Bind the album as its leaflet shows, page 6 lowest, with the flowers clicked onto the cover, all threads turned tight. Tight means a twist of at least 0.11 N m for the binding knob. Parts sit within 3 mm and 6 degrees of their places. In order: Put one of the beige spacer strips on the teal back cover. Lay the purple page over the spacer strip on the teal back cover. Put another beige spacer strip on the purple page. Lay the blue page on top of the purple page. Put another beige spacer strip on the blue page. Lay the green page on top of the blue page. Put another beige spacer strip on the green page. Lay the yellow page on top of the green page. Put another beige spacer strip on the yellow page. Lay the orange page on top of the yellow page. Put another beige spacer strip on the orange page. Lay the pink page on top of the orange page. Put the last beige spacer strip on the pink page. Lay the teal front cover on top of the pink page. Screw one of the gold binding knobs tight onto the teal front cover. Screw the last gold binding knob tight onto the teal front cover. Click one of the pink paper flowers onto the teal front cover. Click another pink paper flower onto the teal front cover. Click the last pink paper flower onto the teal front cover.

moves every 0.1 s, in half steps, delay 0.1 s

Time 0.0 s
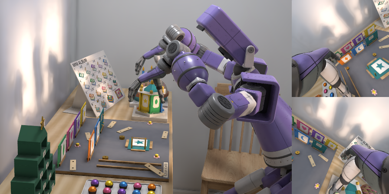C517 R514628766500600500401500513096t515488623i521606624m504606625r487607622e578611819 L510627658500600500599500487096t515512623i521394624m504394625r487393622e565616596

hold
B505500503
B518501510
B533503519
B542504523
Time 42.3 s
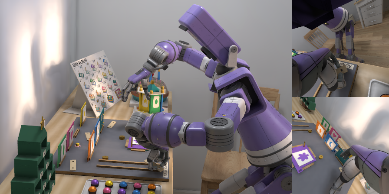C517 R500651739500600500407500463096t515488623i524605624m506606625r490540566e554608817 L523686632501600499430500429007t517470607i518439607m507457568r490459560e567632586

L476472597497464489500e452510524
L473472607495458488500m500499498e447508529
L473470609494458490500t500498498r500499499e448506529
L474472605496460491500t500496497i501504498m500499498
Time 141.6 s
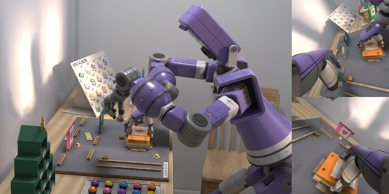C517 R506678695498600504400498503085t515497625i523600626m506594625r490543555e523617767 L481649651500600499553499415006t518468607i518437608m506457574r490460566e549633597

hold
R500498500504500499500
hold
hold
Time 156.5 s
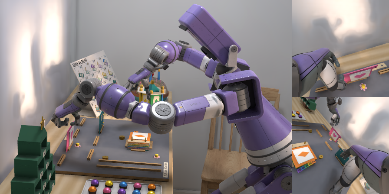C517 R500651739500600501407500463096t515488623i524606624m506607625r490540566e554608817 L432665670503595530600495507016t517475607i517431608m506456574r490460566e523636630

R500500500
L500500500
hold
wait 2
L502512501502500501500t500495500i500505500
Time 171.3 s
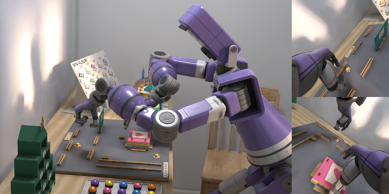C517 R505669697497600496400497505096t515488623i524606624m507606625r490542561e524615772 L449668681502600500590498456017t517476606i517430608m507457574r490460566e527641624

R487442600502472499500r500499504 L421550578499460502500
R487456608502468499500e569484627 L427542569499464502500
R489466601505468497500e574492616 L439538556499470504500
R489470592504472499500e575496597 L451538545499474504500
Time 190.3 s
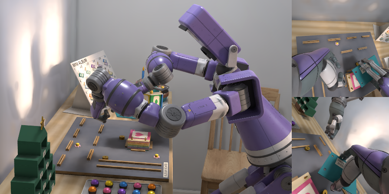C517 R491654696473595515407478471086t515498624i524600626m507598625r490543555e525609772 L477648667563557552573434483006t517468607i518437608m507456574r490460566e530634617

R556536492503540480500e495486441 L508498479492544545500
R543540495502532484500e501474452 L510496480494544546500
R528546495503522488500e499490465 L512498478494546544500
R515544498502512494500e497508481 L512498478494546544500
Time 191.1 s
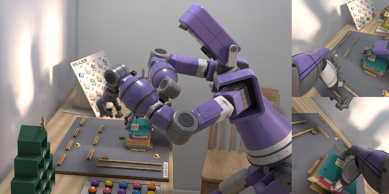C517 R505670694497597523400495505086t515498624i524600626m507598625r490543555e523609756 L480648656529595509574484434006t517468607i518437608m507456574r490460566e539635605

R500500500501500498500 L509500482495532532500
L508500486497526526500
L508500488498522522500
L504502493499512512500
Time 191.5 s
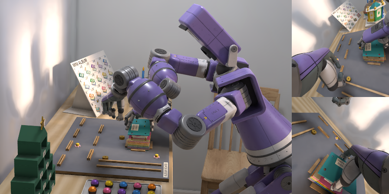C517 R506670694497597523400496505086t515498624i524600626m507598625r490543555e523609756 L481648652506600501557497418006t517468607i518437608m507456574r490460566e545637600

hold
R498500501
hold
hold
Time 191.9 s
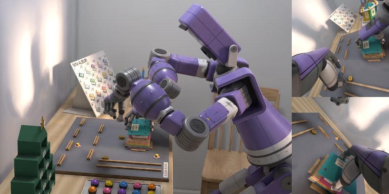C517 R505670694497597523400496505086t515498624i524600626m507598625r490543555e523609756 L481649651500600500553500415006t517468607i518437608m507456574r490460566e547637599

hold
R502512501496498505500
R504522499494494509500
R504522499
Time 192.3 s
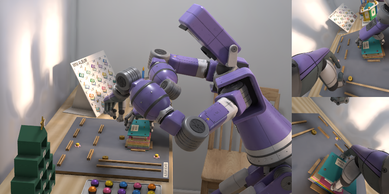C517 R505672694495597522400494504086t515498624i524600626m507598625r490543555e523610756 L481649651501600500553500415006t517468607i518437608m507456574r490460566e547637599

R502516501
R500512500
R501508498
R501508498498500501500
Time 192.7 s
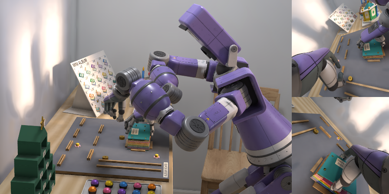C517 R506675694493598520400492503086t515498624i524600626m507598625r490543555e523612757 L481649651501600500553500415006t517468607i518437608m507456574r490460566e547637599

R500506500496500501500
R499506502496500501500
R501504504494500500500
R501504504492500500500
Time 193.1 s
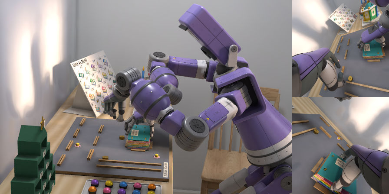C517 R506677694492598517400492503086t515498624i524600626m506598625r490543555e523614758 L481649651501600500553500415006t517468607i518437608m507456574r490460566e547637599

R499504502490500499500
R499504502492500500500
hold
hold
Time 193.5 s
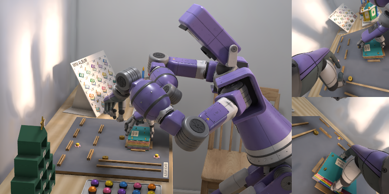C517 R506678695493599511400492504086t515498624i524600626m507598625r490543555e523615761 L481649651501600500553500415006t517468607i518437608m507456574r490460566e547637599

hold
R499502502494500500500
R499504502487500503500
R501506502485500502500e502504521
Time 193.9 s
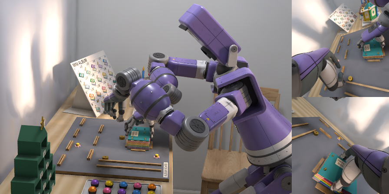C517 R506678695492599508400492504086t515498624i524600626m507598625r490543555e523616763 L482649651501600500553500415006t517468607i518437608m507456574r490460566e547637599

R499506502487500503500t501510501
R499504502491500502500
hold
R500500500
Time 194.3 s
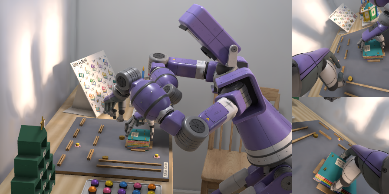C517 R506679695491600500400491504086t515498624i524600626m507598625r490543555e523617767 L482649651501600500553500415006t517468607i518437608m507456574r490460566e547638599

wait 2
Lt500501501i500499502m499500501
Lt501508509i499490511m499499512
Lt501520517i500476517m498487534
Lt499534516i503465513m498457547
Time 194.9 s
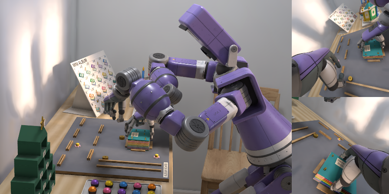C517 R506679695491600500401491505086t515498624i524600626m507598625r490543555e523617767 L482649651501600500553500415014t518473612i517431616m506457582r490460566e547638599

Lt498533507i506469504m501443536
Lt497522500i506483499m502454516
Lt498511498i504493499m502475502
hold
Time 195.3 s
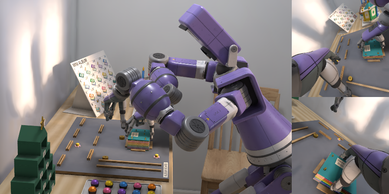C517 R506679695491600500401491504086t515498624i524600626m507598625r490543555e523617767 L482649651501600500553500415096t516509624i523395624m506400626r490460566e547638599

Lm500496499
Rt500505500i500499500m500496500
R500502500t501500500i500501500m500499500
R500504500t500499500m500501500
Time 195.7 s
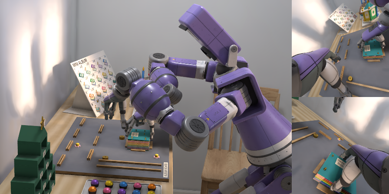C517 R506679695491600500401491504086t515498624i524600626m507598625r490543555e523617767 L482649651501600500553500415096t515512623i524396625m506394625r490460566e547638599

Rt500499500i500502499m500502500
R500494500t500498500i500501500m500502500
R500478500t500498500m500503500
R498458508500498500500t500492499i500502500m500506500r500498504
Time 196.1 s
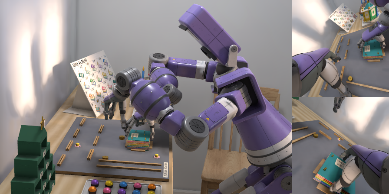C517 R506678695491600500401491505091t516495624i524602625m507601625r490543555e523617767 L481649651501600500553500415096t515512623i524396625m506394625r490460566e547638599

R496440522501494498500i500502499r500497506
R495434550501486496500i500502499r500498508e521458574
R489442586502476494500i500503499e544462620 Le500500500
R487452608502470494500r500500504e564474646
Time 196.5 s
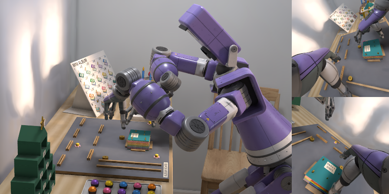C517 R505666703493600500400493497096t516488623i524601626m507606625r490540562e526610775 L481649651501600500553500415096t515512623i524396625m506394625r490460566e547638599

R485454614500468494500e581488642
R486458606502470494500r500500502e585494621
R489462594502474494500i500502499e582496595
R490466582502478494500
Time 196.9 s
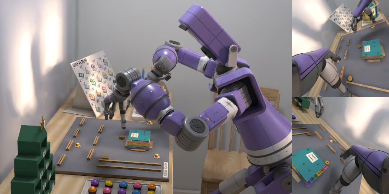C517 R502656726497600500403497474096t516488623i524604625m507606625r490540566e542607805 L482649651501600500553500415096t515512623i524396625m506394625r490460566e547638599

R492474568502482494500
R493482548501486496500i500503499
R497492520
hold
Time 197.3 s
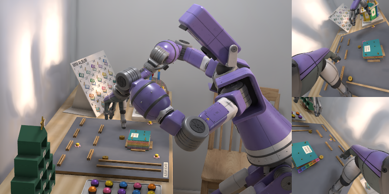C517 R501651739500600500407500463096t516488623i524603625m507606625r490541566e554607817 L482649651501600500553500415096t515512623i524396625m506394625r490460566e547638599

R498500499
hold
R500500500
hold
hold
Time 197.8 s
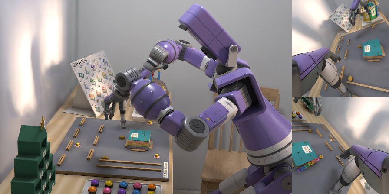C517 R500651739500600500407500463096t516488623i524604625m507606625r490541566e555607817 L482649651501600500553500415096t515512623i524396625m506394625r490460566e547637599

hold
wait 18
L493520504500484500500t500493501i500503501m500503500
L486542506500468500500t500487501i500509500m500509500
L481560509500452500500t500485501i500511500m500512500
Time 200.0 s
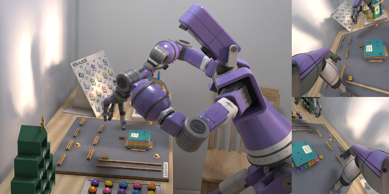C517 R500651739500600500407500463096t516488623i524604625m507606625r490541566e555607817 L480652652501600500560500420096t515508624i524398625m506395625r490460566e548638599

L478570511499442502500t500488500i500510499m500512500e519518491
L478574513499440502500t500488500i500510500m500512500
L478570511500444500500t500486500i500513500m500512500
L481562509500452500500t500485500i500513500m500512500
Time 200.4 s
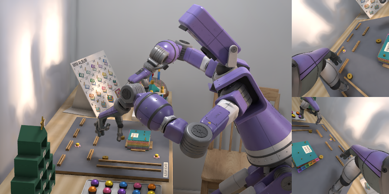C517 R500651739500600500407500463096t516488623i524604625m507606625r490541566e555608817 L476666654501600500587499451064t515491624i524413625m506411625r490460566e551643597

L485558508499460502500t500488500i500512500m500512500
L492550506499476502500t500497500i500507500m500512500
L496542501500490500500t500499500i500505500m500505500
L498526499t500498500i500504500m500505500
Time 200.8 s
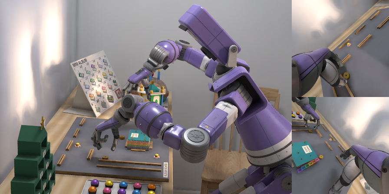C517 R500651739500600500407500463096t516488623i524604625m507606625r490541566e555607817 L473678655500600500596500473037t515479625i524426625m506426625r490460566e551648600

Lt500493498i500504499m500503499
Lt500499500i500502500m500502500
Lt500493499i499504500m500503499
Lt501485497i499508499m500508498r500500497
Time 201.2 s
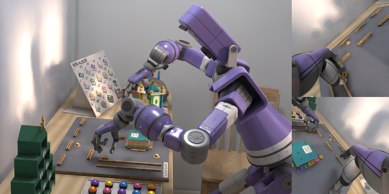C517 R500651739500600500407500463096t516488623i524604625m507606625r490541566e555607817 L473680655501600500596499474030t515475624i524430625m506429625r490460566e551650600

Lt500502500i500499500m500500501r500500501
Lm500497501r500500501
Rt499509501i500495500m500495500 L500504500t499510502
Rt499515501i500490500m500489500 L502512501
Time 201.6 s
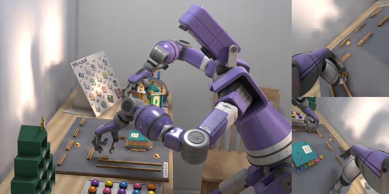C517 R500651739500600500407500463096t516488623i524604625m507606625r490541566e555607817 L473680655500600500596499474029t515474624i524431625m506431625r490460566e551650600

Rt500516501i500490500m500487500 L502522501499500502500
Rt500513500i500493499m500488500 L500524500
Rt500513500i500492499m500488500 L500522500
Rt500514500i500489500m500488500 L500518500
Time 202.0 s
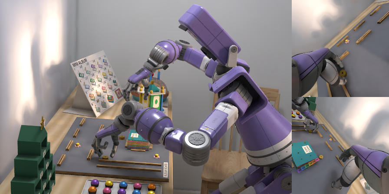C517 R500651739500600500407500463069t515507624i523592626m507591625r490541566e555607817 L473685655500600500596500474032t515477624i524430625m506430625r490460566e552651600

Rt500513500i500488500m500488500 L500512500
Rt500510500i500488500m500488500
Rt500509500i500488500m500488500
Rt500508500i500488500m500488500
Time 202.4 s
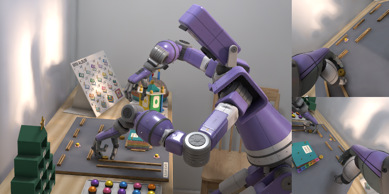C517 R500651739500600500407500463039t515522624i523577625m506575625r490541566e555607817 L473687655500600500596500474032t515477624i524430625m506430625r490460566e553652600

Rt500509500i500488500m500488500
Rt500501500i500499500m500499500 L500500500t500497500i500501500m500502500
Rt501506498i500497499m500497499r500500498 Lt500494500i500504500m500505500
Rt500502500i500496500m500497500r500499500
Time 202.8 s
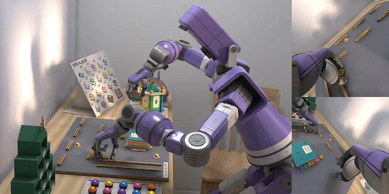C517 R500651739500600500407500463022t515529624i523567626m507565625r490541566e555607817 L473687655500600500596500474029t515475624i524430625m506431625r490460566e553652600

Rt500502500i500497500m500497500 Lt500495500i500504500m500505500
Rt500506499i500496499m500497499r500500498 Lt500496500i500504500m500505500
Rt500501500i500498500m500499500r500501500 Lt500496500i500504500m500505500
Rt500502500i500498500m500498500 Lt500501500i500504500m500499500
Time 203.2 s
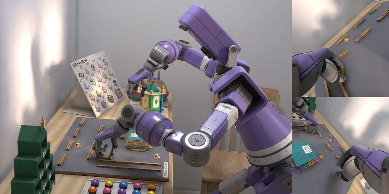C517 R500651739500600500407500463012t515534623i523562625m507561624r490540564e555607817 L473687655500600500596500474019t515470625i524436625m506436626r490460566e553652600

Rt500497501i500501501m500500501r500500502 Li500505500
Rt500501500i500499500m500499500r500500501 Lt500494499i500501500m500503499
Rt500499500i501500500m500501500 Lt501488497i499502499m500507498r500500497
R501502498 L500498500t501490498i499500499m500505499
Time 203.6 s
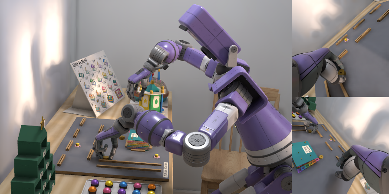C517 R500651739500600500407500463012t515533624i523561625m507561625r490540566e555607817 L473687655500600500596500474018t515470625i524438626m506437625r490460566e553652600

R505512481494502498500 L502484501t501491498i499503499r500500497
R511524459488504497500 L505466505t501490497i499504498m500505498r500500497
R518534441481506495500i499500500 L518454524500496500500i499505498m500506497r500500497
R521542431477508492500e469518477 L537452547501492498500r500500497
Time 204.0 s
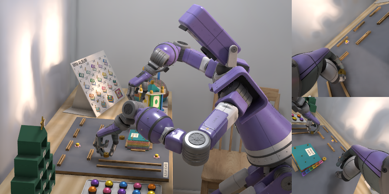C517 R502654733502600494406500465014t515533624i524561625m507562625r490541566e553609816 L474682656500600500597500474016t516468624i523437625m506437626r490460562e552651600

R522544427475510491500 L556452569501488498500t500490497m500506498r500500497
R521542429477510494500 L567456582500486500500t500488497i500505499m500506498
R519538439481508495500 L565458580498488499500t500486496i500506499m500507498r500499498e456502540
R517532446483506495500 L562462575499488498500r500499498e450496547
